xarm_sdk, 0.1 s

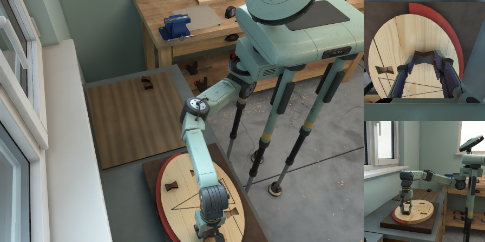R 581 549 91, 0 0 -100, 100 4 0, 45. Base. Camera 777 874 1097, -20 -62 -76, -96 29 1
arm.set_servo_cartesian([580.6, 549.4, 91.1, -180.0, -0.3, 92.1])
arm.set_gripper_position(317)
base.move(0.0, 0.0, 0.0)

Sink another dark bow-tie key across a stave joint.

arm.set_servo_cartesian([580.6, 549.2, 86.3, -180.0, -0.3, 92.1])
arm.set_gripper_position(248)
base.move(0.2, 0.0, 0.0)
